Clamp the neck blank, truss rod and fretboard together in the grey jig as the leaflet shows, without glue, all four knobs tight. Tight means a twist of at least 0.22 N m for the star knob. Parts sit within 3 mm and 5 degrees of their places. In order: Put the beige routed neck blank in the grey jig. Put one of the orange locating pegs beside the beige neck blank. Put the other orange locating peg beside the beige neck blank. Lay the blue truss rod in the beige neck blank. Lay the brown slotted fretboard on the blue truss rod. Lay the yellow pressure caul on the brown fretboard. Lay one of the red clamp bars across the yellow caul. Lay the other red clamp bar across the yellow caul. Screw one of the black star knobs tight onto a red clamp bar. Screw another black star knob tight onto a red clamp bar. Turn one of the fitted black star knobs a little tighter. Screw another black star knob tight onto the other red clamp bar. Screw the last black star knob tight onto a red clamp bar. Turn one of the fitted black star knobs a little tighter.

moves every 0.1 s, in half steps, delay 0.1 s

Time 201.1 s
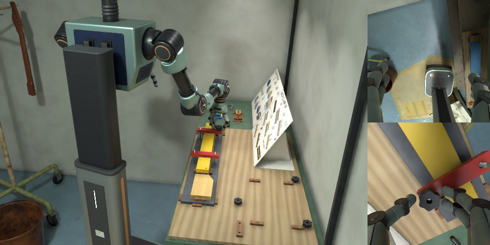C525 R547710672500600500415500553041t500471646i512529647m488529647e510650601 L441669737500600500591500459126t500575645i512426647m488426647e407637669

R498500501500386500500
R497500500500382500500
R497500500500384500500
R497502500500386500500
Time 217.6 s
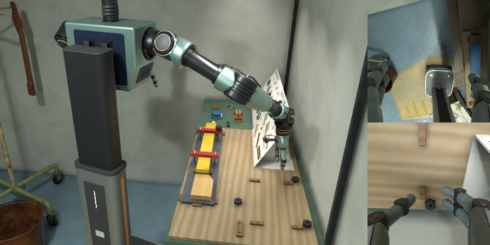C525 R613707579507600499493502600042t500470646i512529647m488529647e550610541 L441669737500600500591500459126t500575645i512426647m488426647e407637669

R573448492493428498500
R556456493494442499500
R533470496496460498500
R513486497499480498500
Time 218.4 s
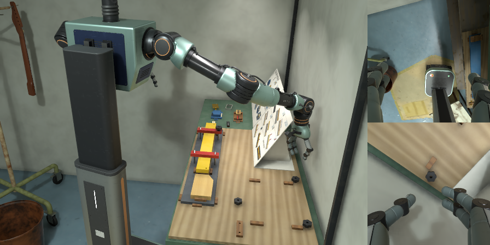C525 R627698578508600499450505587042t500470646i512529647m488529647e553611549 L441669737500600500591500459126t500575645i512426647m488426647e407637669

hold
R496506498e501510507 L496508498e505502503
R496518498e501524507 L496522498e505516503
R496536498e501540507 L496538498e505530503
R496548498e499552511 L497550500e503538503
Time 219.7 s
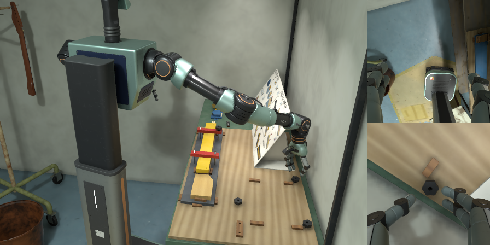C525 R627720578508600499450505587042t500470646i512529647m488529647e553633550 L441691737500600500591500459126t500575645i512426647m488426647e407657669

hold
hold
hold
hold
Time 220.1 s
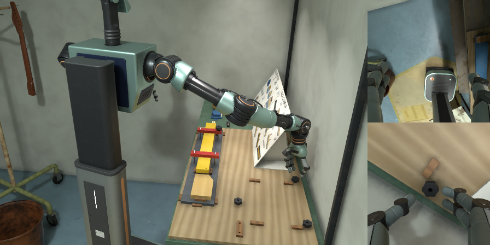C525 R627721578508600499450505587042t500470646i512529647m488529647e553634549 L441692737500600500591500459126t500575645i512426647m488426647e407659669

R496520498500502500500
R494540499502506499500 L496502498
R493544501
R494532499
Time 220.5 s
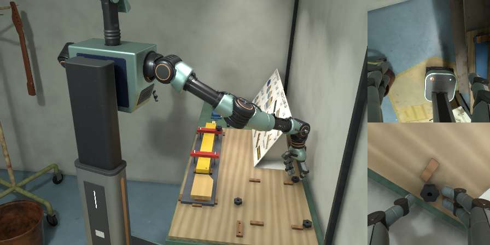C525 R627727578509600499453505588042t500470646i512529647m488529647e551639553 L441692737500600500591500459126t500575645i512426647m488426647e407659669

R496518498
R496506498
hold
hold
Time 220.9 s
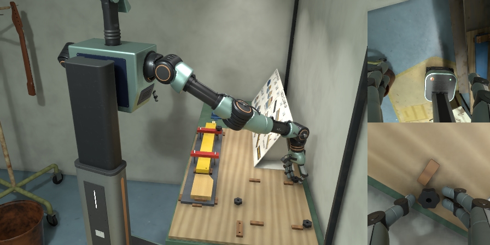C525 R627729578509600499453505588042t500470646i512529647m488529647e551641555 L441692737500600500591500459126t500575645i512426647m488426647e407659669

hold
hold
R496498498
hold
R496498498
R496498498
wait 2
Rt500505500i500495500m500495500
hold
Rt500505500i500495500m500495500
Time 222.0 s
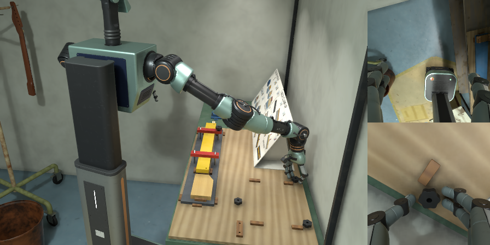C525 R627729578509600499453505588040t500471646i512528647m488529647e551641554 L441692737500600500591500459126t500575645i512426647m488426647e407659669

Rt500505500i500495500m500495500
Rt500505500i500495500m500495500
Rt500501500i500495500m500495500
Rt500504499i500497499m500497499
Rt500510497i500493498m500493498
Rt500517494i500490496m500490496
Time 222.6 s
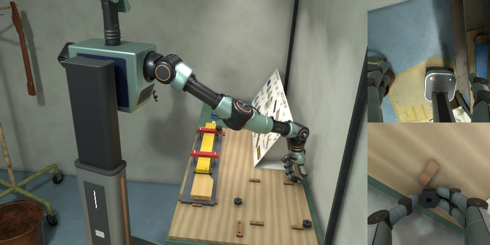C525 R627729578509600499453505588029t500476646i512521647m488522647e551641554 L441692737500600500591500459126t500575645i512426647m488426647e407659669

Rt500517493i500489496m500488496
R494492499t500517494i500487496m500487496
R494480499m500486496
R497468497
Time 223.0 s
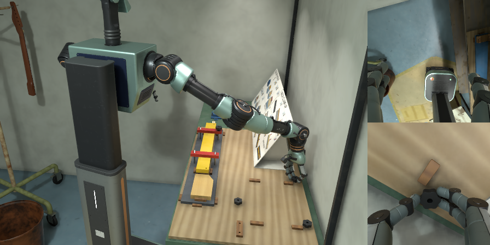C525 R627728578509600499453505588026t500478645i512521646m488522647e551640553 L441692737500600500591500459126t500575645i512426647m488426647e407659669

R497462497t500511497i500492498m500490497
R496468498
hold
Rt500512496
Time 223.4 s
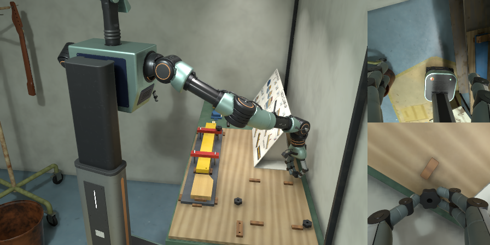C525 R627722578509600499453505588027t500478645i512521647m488522647e552635549 L441692737500600500591500459126t500575645i512426647m488426647e407659669

R496498498
hold
hold
R496496498 L496496498
R496484498e501490507 L497486500e505482503
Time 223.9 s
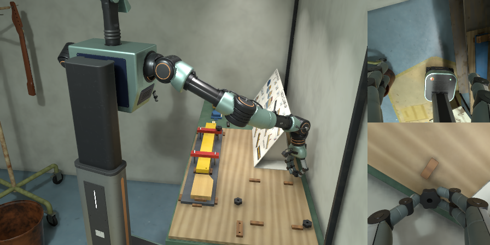C525 R627722578509600499453505588027t500478645i512521647m488522647e553635549 L441692737500600500591500459126t500575645i512426647m488426647e407659669

R496468498e501474507 L499472498e505464503
R496452498e501458504 L499456498e505452503
R493444498e503450500 L496446498e505450506
R493450498e501456502 L496452498e504452505
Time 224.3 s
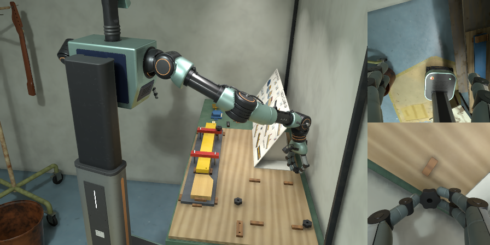C525 R627714578509600499453505588027t500478645i512521647m488522647e553626548 L441684737500600500591500459126t500575645i512426647m488426647e407651669

R495454497e501460504 L496456498e504452505
R496458498e501464507 L496462498e504454502
R496454498e501462507 L497458500e505452503
R494458499e501464507 L497462500e505454503
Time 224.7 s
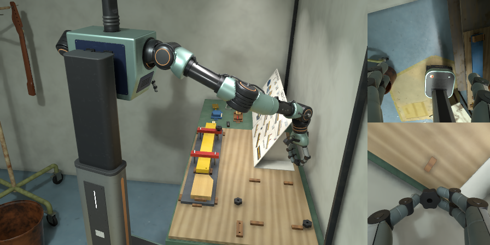C525 R627704578509600499453505588027t500478645i512521647m488522647e553616548 L441674737500600500591500459126t500575645i512426647m488426647e407642669

R496458498e501464507 L497462500e505454503
R495466497e499472511 L497468497e504456502
R496476498e497482515 L497478497e503462500
hold
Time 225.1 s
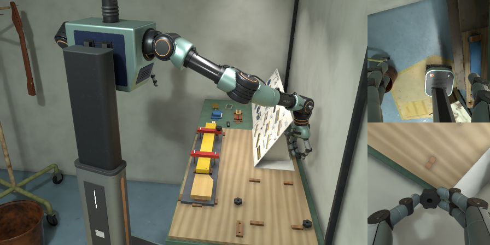C525 R627696578509600499452505588027t500478645i512521647m488522647e553609549 L441667737500600500591500459126t500575645i512426647m488426647e407634669

hold
hold
hold
R495498497
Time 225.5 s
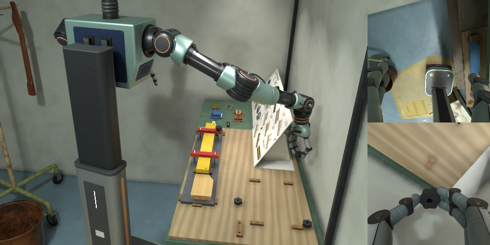C525 R627696578509600499453505588027t500478645i512521647m488522647e553609549 L441667737500600500591500459126t500575645i512426647m488426647e407634669

R487504500500496500500
R469516507500488500500
R448530511498478501500
R425542512498468501500
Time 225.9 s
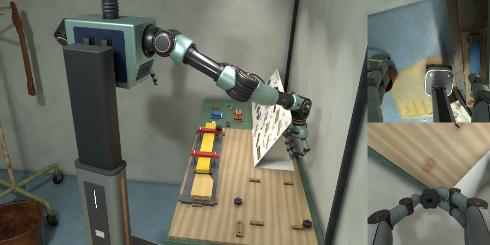C525 R623699579509600499447505585027t500478645i512521647m488522647e552609548 L441666737500600500591500459126t500575645i512426647m488426647e407634669

R409546517500462503500
R398540523500460503500t500513496i500491497m500489497
R394528531500458503500t500514495i500489496m500488496
R397514542500458503500t500516494i500488496m500487496
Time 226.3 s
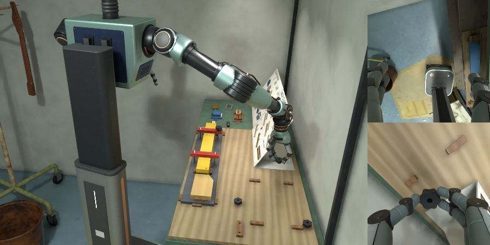C525 R604708583507600500426505567026t500478645i512521647m488522647e549607540 L441666737500600500591500459126t500575645i512426647m488426647e407634669

R401506552501458504500i500488496m500486496
R407500560501458504500t500514495i500490497m500488496
R410498567501458502500t500513496m500489497
R417494572501458502500t500511496i500492498m500490497
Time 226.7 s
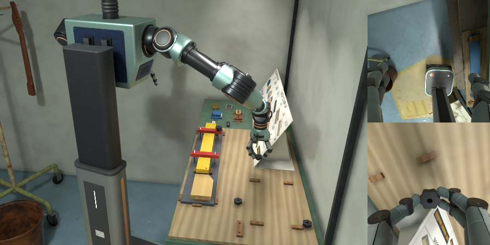C525 R582709597505600502407504538026t500478645i512521646m488522647e546609536 L441666737500600500591500459126t500575645i512426647m488426647e407634669

R415494576501458502500
R419494578501458502500
R425494579501460502500
R424494584501458502500
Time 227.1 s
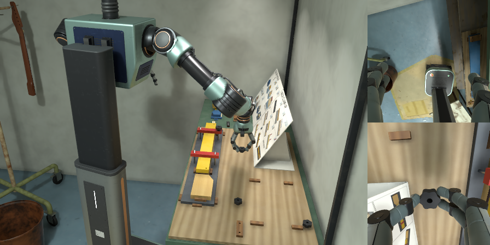C525 R568708611503600504401503512026t500478645i512521647m488522647e540620538 L441666737500600500591500459126t500575645i512426647m488426647e407634669

R425494586501458502500
R428496586501458502500
R431496587503458500500
R429496591503458500500
